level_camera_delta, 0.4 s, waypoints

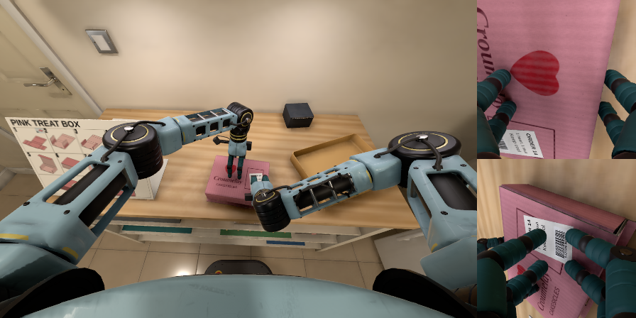R 69 538 257, -1 79 62, 2 62 -79, 17, tips 19 -17 131, 19 16 131, -19 16 131, -19 -17 131. L -6 562 365, -4 97 -23, 17 24 96, 87, tips 19 52 131, 19 -52 131, -19 -52 131, -19 52 131. Base. Head 0 54. Camera 617, 0 81 58, 100 0 0

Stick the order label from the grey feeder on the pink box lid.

R500499503500500500501t500500500i500500500m500500500r500500500 L501508500503500500485t499499500i500505501m500502501r500498500 B500500500
